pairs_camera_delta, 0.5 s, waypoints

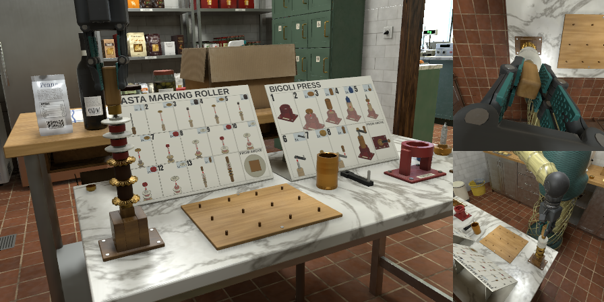R -208 -130 674, 4 96 27, 99 -8 13, 25. Camera 373, -4 -96 -27

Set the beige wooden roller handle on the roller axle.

position x=+0 y=+3 z=+1 rotation rx=+1.9 ry=+50.8 rz=+14.5 grip=-9
